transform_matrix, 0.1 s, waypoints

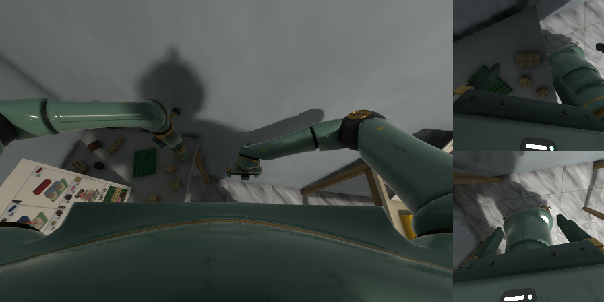R 322 -70 726, 0 0 -100, 0 -100 0, 110. L 389 209 856, 1 0 -100, -63 -78 -1, 110. Base. Head 1 64. Camera 115 1 1392, 44 1 -90, 1 -100 0
right matrix: 1.000 0.000 0.001 0.322 0.000 -1.000 0.003 -0.070 0.001 -0.003 -1.000 0.726; gripper: 0.110
left matrix: 0.780 -0.626 0.007 0.389 -0.626 -0.780 0.001 0.209 0.005 -0.005 -1.000 0.856; gripper: 0.110
base: 0.000 0.000 0.000
head: 0.013 1.114

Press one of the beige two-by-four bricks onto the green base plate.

right matrix: 1.000 0.000 -0.001 0.320 0.000 -1.000 0.002 -0.070 -0.001 -0.002 -1.000 0.725
left matrix: 0.780 -0.626 0.006 0.389 -0.626 -0.780 0.001 0.209 0.004 -0.005 -1.000 0.855
base: 0.000 0.000 -0.001
